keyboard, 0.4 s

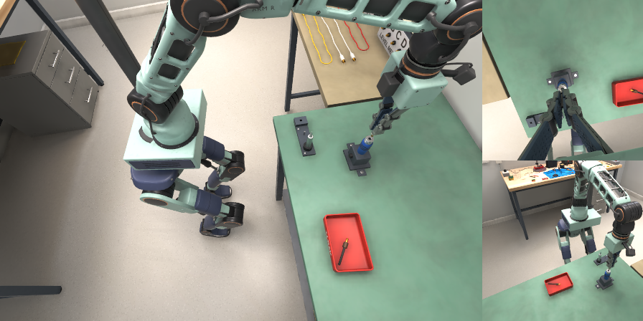R 280 521 347, -1 100 0, 12 0 -99, 4. Base. Camera 696, -9 88 46, 99 11 0

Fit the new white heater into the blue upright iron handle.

> f3 x4
